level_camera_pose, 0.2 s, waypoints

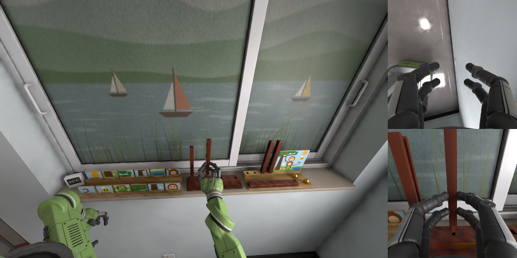R 70 463 491, -5 0 100, 100 0 5, 12, tips 18 -14 146, 18 14 146, -18 14 146, -18 -13 146. L -424 656 301, 2 98 17, 8 -17 98, 50, tips 18 33 146, 18 -33 147, -18 -33 147, -18 33 147. Base. Camera 1495, 0 45 89, 100 0 0
R518616373495500600600500505012t500500500i500500500m500500500r500500500 L394664325502598517508483598050t500500500i500500500m500500500r500500500 B500500500

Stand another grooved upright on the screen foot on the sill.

R517616373495500600600500505000t500520490i500471484m500474486r500526486 Lt500499500
